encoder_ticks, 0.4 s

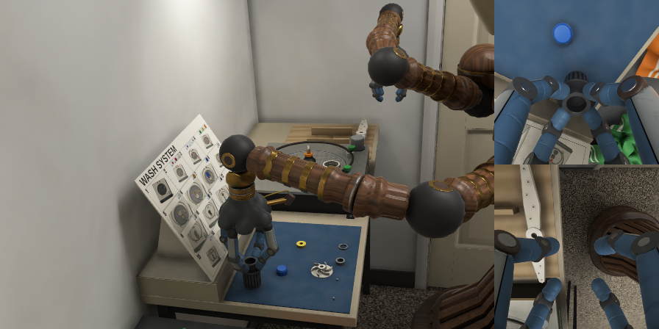R joints -44 113 56 135 51 95 -49, 361 -391 1048, 0 0 -100, -63 78 0, 68, tips 0 -43 179, 44 1 178, 0 44 179, -44 0 179. L joints 58 99 -82 79 97 -100 0, 745 486 938, 0 0 -100, -93 36 0, 30, tips 0 25 178, 25 0 178, 0 -25 178, -25 0 178. Torso joints 96. Camera 507 1494 1679, 19 -88 -43, -98 -17 -10
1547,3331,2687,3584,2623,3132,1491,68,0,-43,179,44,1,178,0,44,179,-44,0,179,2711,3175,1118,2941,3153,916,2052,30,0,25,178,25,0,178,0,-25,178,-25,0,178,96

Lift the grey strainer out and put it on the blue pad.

1547,3331,2687,3584,2623,3132,1491,68,0,-44,179,44,1,178,1,43,179,-44,0,179,2711,3176,1118,2942,3154,915,2053,31,0,26,178,26,0,178,0,-26,178,-26,0,178,96
